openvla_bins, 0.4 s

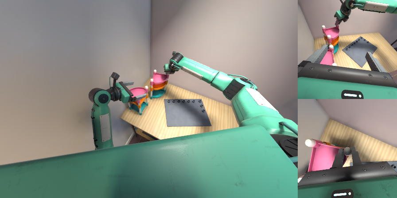R 168 -228 856, -6 12 99, 99 -8 7, 23. L -65 -56 567, 70 -22 68, 63 64 -43, 110. Base. Camera 1652, 0 -56 -83

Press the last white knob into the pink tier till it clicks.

127 117 113 127 128 128 96 129 127 130 128 128 128 255 128 128 128
